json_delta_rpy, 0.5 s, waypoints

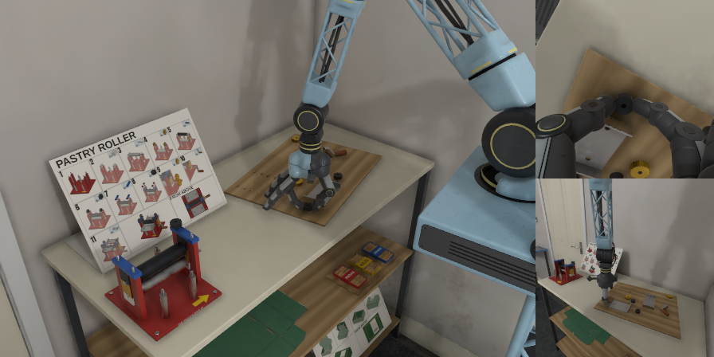R 568 -21 883, 0 0 -100, 85 53 0, 20, tips 0 -24 175, 30 115 165, 0 19 177, -30 116 164. Camera -66 1014 1707, 51 -68 -52, -80 -60 -1

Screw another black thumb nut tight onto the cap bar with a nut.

{"arm": {"position": {"x": 0.0, "y": -0.6, "z": 34.3}, "grip": 0.03, "thumb": {"thumb_x": 0.0, "thumb_y": 21.3, "thumb_z": -8.2}, "index": {"index_x": 0.0, "index_y": -11.4, "index_z": 7.3}, "middle": {"middle_x": 0.0, "middle_y": -30.8, "middle_z": -14.9}, "ring": {"ring_x": 0.0, "ring_y": -15.4, "ring_z": 10.2}}}
